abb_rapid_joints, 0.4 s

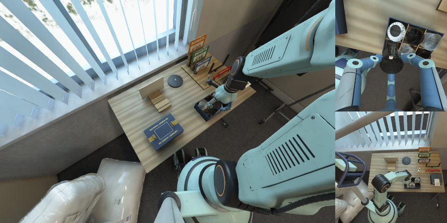R joints 14 2 133 4 36 58, 300 -77 157, -1 1 -100, 25 -97 -1, 47, tips 0 -30 147, 27 17 147, -28 16 146. Torso joints 226. Base. Camera 35 206 690, 42 -3 -91, -7 -100 0
MoveAbsJ [14.1,2.4,132.5,4.4,36.3,58.2], vmax, fine, tool0;
g_MoveTo 47.0;
Set_thumb [0.0,-30.3,146.5];
Set_index [27.2,16.7,146.6];
Set_middle [-27.9,16.3,146.3];
Set_torso [225.7];
Set_base [0.0,0.0,0.0];

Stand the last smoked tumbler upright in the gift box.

MoveAbsJ [13.7,5.8,133.5,4.8,31.8,58.1], vmax, fine, tool0;
g_MoveTo 32.2;
Set_thumb [0.0,-13.0,140.0];
Set_index [5.4,5.2,137.5];
Set_middle [-6.0,5.0,137.3];
